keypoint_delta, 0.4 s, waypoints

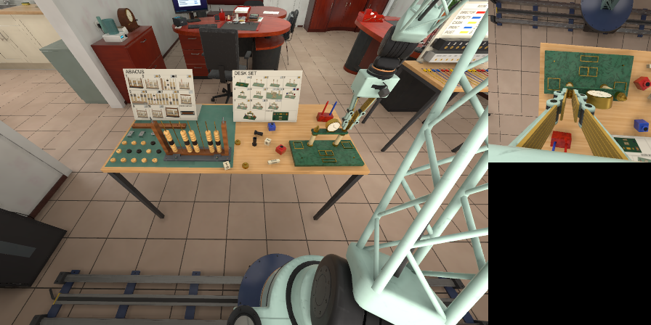R 515 516 650, 0 100 0, -100 0 7, 14. Base. Camera 1447, 0 79 62, 100 0 0

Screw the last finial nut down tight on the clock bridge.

R500499500514499491485499509 B500500500
